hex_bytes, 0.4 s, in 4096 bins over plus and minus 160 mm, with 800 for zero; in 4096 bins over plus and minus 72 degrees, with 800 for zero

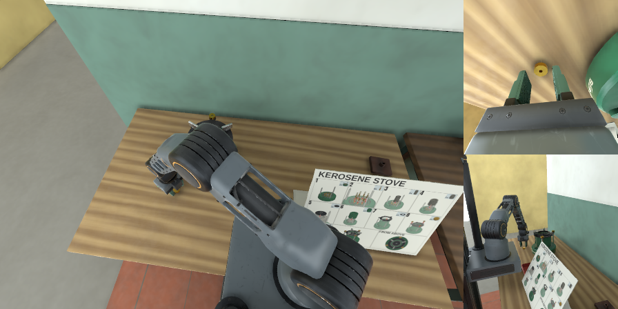R -225 778 329, 1 100 0, 60 0 80, 40. Base. Head 9 58. Camera 820, 0 85 52, 100 0 0

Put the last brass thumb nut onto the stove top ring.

80C80393D800800800927800800800800800
